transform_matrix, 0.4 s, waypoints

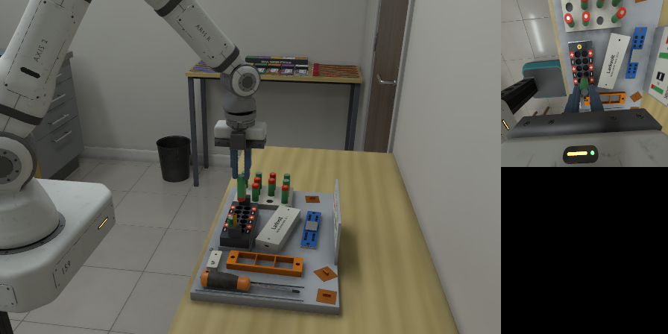R 453 259 986, 0 0 -100, 100 1 0, 17. Base. Camera 613 -664 1440, -13 90 -42, 99 15 0
matrix: -0.008 1.000 0.004 0.453 1.000 0.008 0.003 0.259 0.003 0.004 -1.000 0.986; gripper: 0.017
base: 0.000 0.000 0.000

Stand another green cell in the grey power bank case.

matrix: -0.007 1.000 0.004 0.460 1.000 0.007 -0.002 0.214 -0.002 0.004 -1.000 0.942; gripper: 0.014
